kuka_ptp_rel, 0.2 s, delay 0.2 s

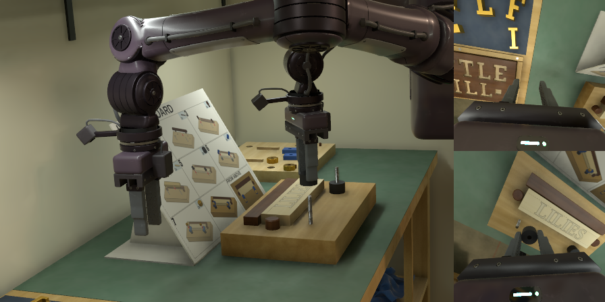R joints 116 -3 -103 107 -69 20 -11, 328 88 142, 0 -1 -100, 53 -85 1, 33. L joints 119 57 -126 82 -81 16 111, 515 421 145, 0 0 -100, 0 -100 0, 42. Torso joints 749. Base. Camera 31 1461 514, 31 -92 -22, -95 -30 -6

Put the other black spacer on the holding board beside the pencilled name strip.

R: PTP_REL {A1 -0.25, A2 -1.18, A3 0.00, A4 -1.01, A5 0.03, A6 -0.05, A7 0.20}
R: GRIP(23.5)
L: PTP_REL {A1 0.02, A2 0.05, A3 0.00, A4 0.04, A5 0.00, A6 -0.02, A7 -0.01}
